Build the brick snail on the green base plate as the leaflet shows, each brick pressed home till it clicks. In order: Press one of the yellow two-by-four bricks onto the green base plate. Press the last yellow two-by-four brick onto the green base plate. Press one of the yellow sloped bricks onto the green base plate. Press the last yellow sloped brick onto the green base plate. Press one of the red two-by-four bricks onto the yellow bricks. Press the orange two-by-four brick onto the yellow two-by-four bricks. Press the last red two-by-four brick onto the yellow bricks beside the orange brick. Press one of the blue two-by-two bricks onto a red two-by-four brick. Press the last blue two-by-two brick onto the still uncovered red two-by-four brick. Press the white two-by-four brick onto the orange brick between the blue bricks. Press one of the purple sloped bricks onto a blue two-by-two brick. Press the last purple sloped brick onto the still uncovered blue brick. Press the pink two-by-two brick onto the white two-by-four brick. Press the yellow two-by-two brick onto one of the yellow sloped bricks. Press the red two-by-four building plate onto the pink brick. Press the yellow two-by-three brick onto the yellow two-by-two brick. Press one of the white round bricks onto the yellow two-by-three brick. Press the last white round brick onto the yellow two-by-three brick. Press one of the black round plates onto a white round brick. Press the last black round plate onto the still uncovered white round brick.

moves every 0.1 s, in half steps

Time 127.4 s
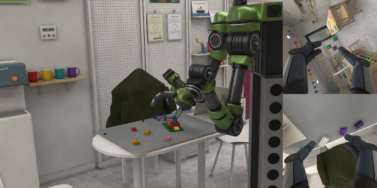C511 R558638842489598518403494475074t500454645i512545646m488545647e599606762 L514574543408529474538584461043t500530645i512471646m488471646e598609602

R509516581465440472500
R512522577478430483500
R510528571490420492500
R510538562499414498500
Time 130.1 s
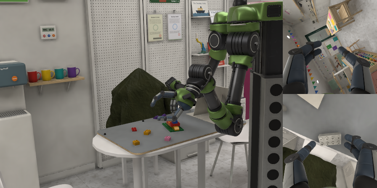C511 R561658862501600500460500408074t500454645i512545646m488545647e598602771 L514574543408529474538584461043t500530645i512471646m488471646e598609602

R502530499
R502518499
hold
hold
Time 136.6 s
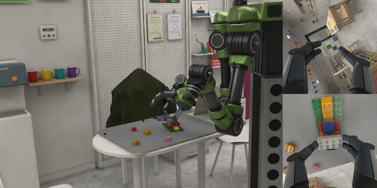C511 R549642774501600500597499523058t500463645i512538647m488538647e630613726 L514574542408529474538584461043t500530645i512471646m488471646e598609602

hold
hold
R500506504486502497500
R499514505474502492500
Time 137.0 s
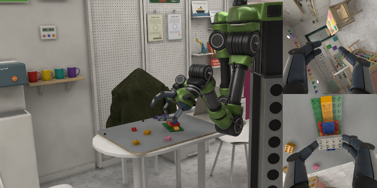C511 R549643774502600497597499522058t500463645i512538647m488538647e629613726 L514574542408529474538584461043t500530645i512471646m488471646e598609602

R500516507476502491500
R500514504
R502508503
hold
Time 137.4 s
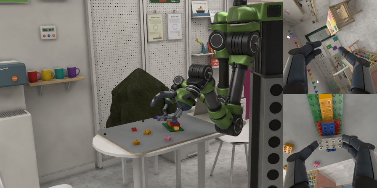C511 R549645775505599488598497522058t500463645i512538647m488538647e625613729 L514574543408529474538584461043t500530645i512471646m488471646e598609602

R502500503
R500500504503500501500
R501502502509500504500
R502502499516500504500
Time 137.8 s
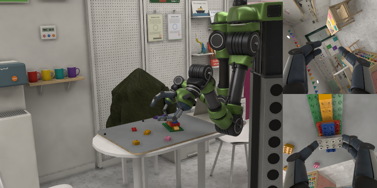C511 R549645775504599491598498522058t500463645i512538647m488538647e625613729 L514574543408529474538584461043t500530645i512471646m488471646e598609602

R502502496519500505500
R502502496519500505500t500520496i500481496m500481496
R502502496515500505500
hold
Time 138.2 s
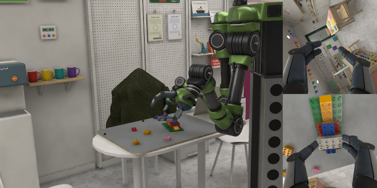C511 R549646774502600501598498522058t500463645i512537646m488538646e630613726 L514574542408529474538584461043t500530645i512471646m488471646e598609602

R503502501
hold
hold
hold
R500508500
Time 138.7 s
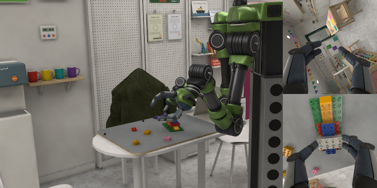C511 R549646775501600502598498522058t500463645i512537646m488538646e630612725 L514574542408529474538584461043t500530645i512471646m488471646e598609602

R500516500501500502500
R502518499
R502516499
R502516499
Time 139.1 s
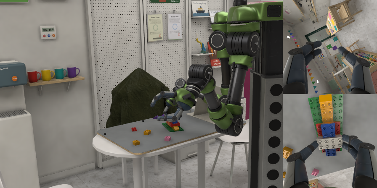C511 R549649774501600502598499522058t500463645i512537646m488538646e631612725 L514574542408529474538584461043t500530645i512471646m488471646e598609602

R503518501
R503522501
R504530500
R504536500
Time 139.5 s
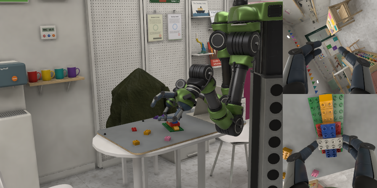C511 R549650774500600503598499522058t500463645i512537646m488537646e632612724 L515574542408529474538584461043t500530645i512471646m488471646e598609602

R504536500t500522495i500483497m500483497
R504536500
R504532500
R503512501
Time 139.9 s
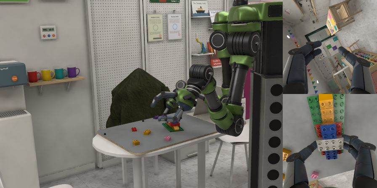C511 R549652774500600503598500522057t500463644i512538645m488538645e632612724 L515574542408529474538584461043t500530645i512471646m488471646e598609602

R503492501
R503490501
hold
R503492501
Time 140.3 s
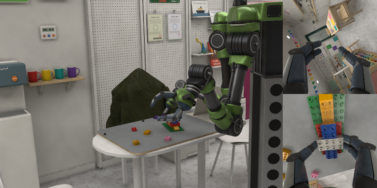C511 R549651774501600502598499522058t500463644i512538646m488538646e632612724 L514574543408529474538584461043t500530645i512471646m488471646e598609602

hold
hold
hold
hold
hold
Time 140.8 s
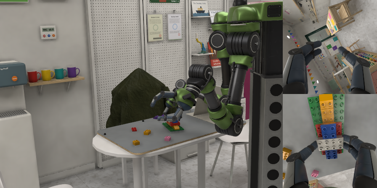C511 R549650774501600502598499522058t500463644i512538646m488538646e632612724 L514574542408529474538584461043t500530645i512471646m488471646e598609602

R501498502
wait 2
R500498500
Rt500511498i500491499m500491499
Rt500499500i500499500m500499500
Rt500498500i500501500m500501500
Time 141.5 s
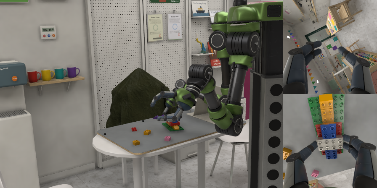C511 R549650774501600502598499522060t500462644i512539646m488539646e632612725 L514574542408529474538584461043t500530645i512471646m488471646e598609602

Rt500498500i500503500m500503500
Rt500497500i500504500m500504500
Rt500494500i500506500m500506500
Ri500504500m500504500
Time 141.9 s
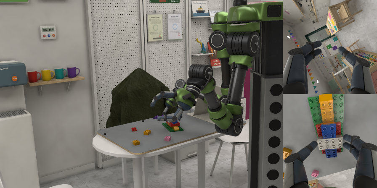C511 R549650774501600502598499522069t500457644i512543646m488544646e632612725 L514574542408529474538584461043t500530645i512471646m488471646e598609602

Rt500496501
Rm500500501
hold
Ri500500501
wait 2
R499474510500498500500
R493450523500496500500
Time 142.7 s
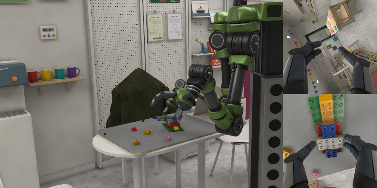C511 R549649775501600502598499522073t500454645i512545647m488544647e631612725 L514574542408529474538584461043t500530645i512471646m488471646e598609602

R480434552500486500500
R469436580500476500500
R459448602499470498500
R454462617497466499500
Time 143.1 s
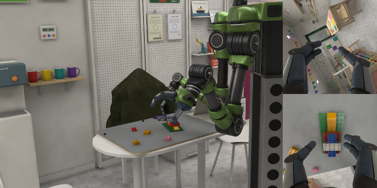C511 R544639785501600502595499532073t500454645i512545647m488544647e620613734 L514574542408529474538584461043t500530645i512471646m488471646e598609602

R452476622497466499500
R452486625498466501500
R452494625500466500500
R451500623500466500500
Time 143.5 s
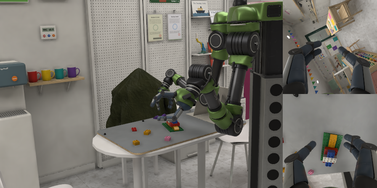C511 R536637805501600501587499550073t500454645i512545647m488544647e604610752 L514574543408529474538584461043t500530645i512471646m488471646e598609602

R451508623500466500500
R451518621500466500500
R454536614500466500500
R460554604499466503500
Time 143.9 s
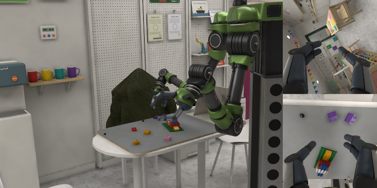C511 R528640825501600500575499566073t500454645i512545647m488544647e592601770 L514574543408529474538584461043t500530645i512471646m488471646e598609602

R471568576499470503500
R482572548501474502500
R491554524
hold
